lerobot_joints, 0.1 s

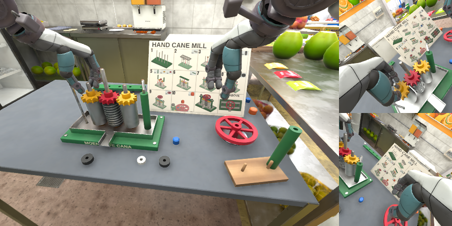R joints 142 48 -78 124 77 -84 60, 663 -76 214, 1 0 -100, 95 30 1, 38, tips 21 29 153, 34 87 155, 9 88 154. L joints -12 105 68 120 88 -66 30, 678 333 188, 1 0 -100, -96 30 -1, 26, tips 22 -36 152, 34 -84 154, 9 -82 154. Torso joints 236. Base. Head 7 36. Camera 279 12 397, 80 11 -59, 13 -99 0
{"right_j1.pos": 141.7, "right_j2.pos": 48.4, "right_j3.pos": -78.4, "right_j4.pos": 124.4, "right_j5.pos": 77.4, "right_j6.pos": -83.7, "right_j7.pos": 59.6, "right_grip.pos": 32, "right_thumb_x.pos": 21.4, "right_thumb_y.pos": 28.6, "right_thumb_z.pos": 153.2, "right_index_x.pos": 33.8, "right_index_y.pos": 87.1, "right_index_z.pos": 154.8, "right_middle_x.pos": 9.1, "right_middle_y.pos": 87.7, "right_middle_z.pos": 154.4, "left_j1.pos": -12.3, "left_j2.pos": 104.7, "left_j3.pos": 68.0, "left_j4.pos": 120.3, "left_j5.pos": 88.4, "left_j6.pos": -66.1, "left_j7.pos": 29.6, "left_grip.pos": 22, "left_thumb_x.pos": 21.9, "left_thumb_y.pos": -36.3, "left_thumb_z.pos": 152.5, "left_index_x.pos": 33.8, "left_index_y.pos": -83.6, "left_index_z.pos": 154.1, "left_middle_x.pos": 8.8, "left_middle_y.pos": -81.8, "left_middle_z.pos": 154.0, "t1.pos": 235.8, "forward.pos": 0.0, "left.pos": 0.0, "turn_left.pos": 0.0, "pan.pos": 7.5, "tilt.pos": 36.0}

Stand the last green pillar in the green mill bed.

{"right_j1.pos": 140.3, "right_j2.pos": 55.4, "right_j3.pos": -76.5, "right_j4.pos": 126.9, "right_j5.pos": 81.5, "right_j6.pos": -80.0, "right_j7.pos": 49.6, "right_grip.pos": 34, "right_thumb_x.pos": 21.5, "right_thumb_y.pos": 27.4, "right_thumb_z.pos": 153.2, "right_index_x.pos": 33.8, "right_index_y.pos": 88.1, "right_index_z.pos": 154.8, "right_middle_x.pos": 9.1, "right_middle_y.pos": 88.7, "right_middle_z.pos": 154.4, "left_j1.pos": -9.8, "left_j2.pos": 103.8, "left_j3.pos": 69.0, "left_j4.pos": 117.4, "left_j5.pos": 91.7, "left_j6.pos": -69.2, "left_j7.pos": 25.8, "left_grip.pos": 24, "left_thumb_x.pos": 21.9, "left_thumb_y.pos": -33.3, "left_thumb_z.pos": 152.4, "left_index_x.pos": 33.8, "left_index_y.pos": -83.3, "left_index_z.pos": 154.1, "left_middle_x.pos": 8.8, "left_middle_y.pos": -83.3, "left_middle_z.pos": 154.0, "t1.pos": 238.7, "forward.pos": 0.0, "left.pos": 0.0, "turn_left.pos": 0.0, "pan.pos": 7.7, "tilt.pos": 36.0}
